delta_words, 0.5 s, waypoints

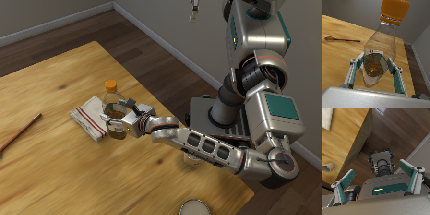R 161 519 938, 0 100 0, 9 0 100, 144. L -131 690 541, -67 44 60, 66 -1 75, 78. Camera 877, 4 78 63, 100 -6 0

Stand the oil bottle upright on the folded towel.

R right 0 tipaway 0 open 1 L left 95 up 1 away 78 ccw 1 close 6
